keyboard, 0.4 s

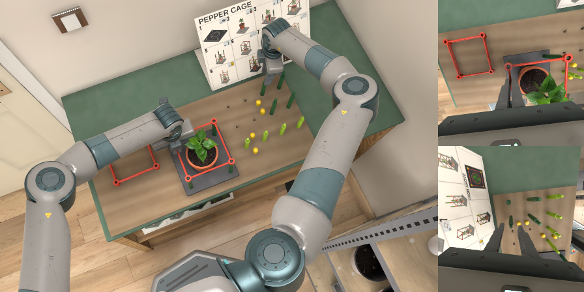R 166 1270 661, 0 100 0, 13 0 -99, 38. L -137 1269 395, 0 100 0, 92 0 38, 5. Base. Camera 1428, 0 95 30, 100 0 0

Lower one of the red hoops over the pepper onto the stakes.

L> f3 x5
